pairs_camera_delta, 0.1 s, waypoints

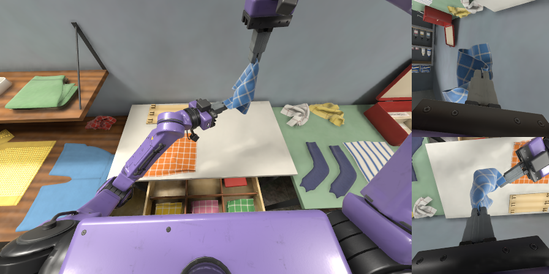R 134 -223 378, 0 53 85, -99 13 -8, 3. L 66 -114 493, 80 -40 44, -58 -69 43, 2. Base. Camera 749, 0 -53 -85

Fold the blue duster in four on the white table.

R: position x=+5 y=+10 z=+16 rotation rx=+0.0 ry=-5.1 rz=-8.3 grip=-3 | L: position x=-22 y=-16 z=-29 rotation rx=-9.9 ry=-9.5 rz=+14.5 grip=-2 | base forward=+1 left=+0 turn_left=+0.0
